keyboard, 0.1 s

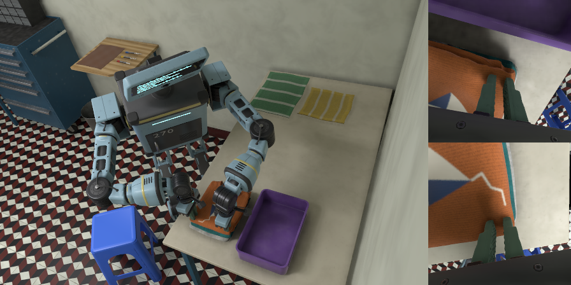R -258 1265 841, 6 100 -3, -42 0 -91, 12. L -117 1265 775, -7 100 3, -41 0 -91, 12. Base. Camera 2118, -10 70 70, 99 13 0

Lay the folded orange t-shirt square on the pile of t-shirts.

R> f2 L> f2
